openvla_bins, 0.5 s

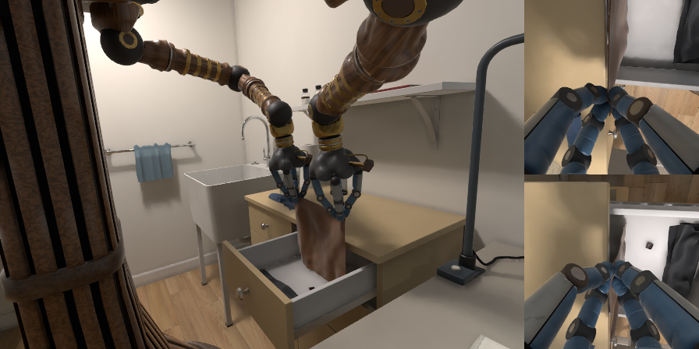R 217 101 726, 22 94 26, -94 14 30, 0, tips 0 -8 180, 11 3 183, 0 12 181, -11 -1 183. L 113 75 905, 21 94 26, -24 31 -92, 1, tips 0 8 182, 14 -5 181, 1 -12 181, -10 -1 183. Base. Camera 494, -7 -98 -18

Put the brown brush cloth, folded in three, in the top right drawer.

117 143 124 125 127 131 0 128 128 128 128 128 128 128 128 128 128 128 128 117 143 124 126 128 130 0 128 128 128 128 128 128 128 128 128 128 128 128 128 128 128
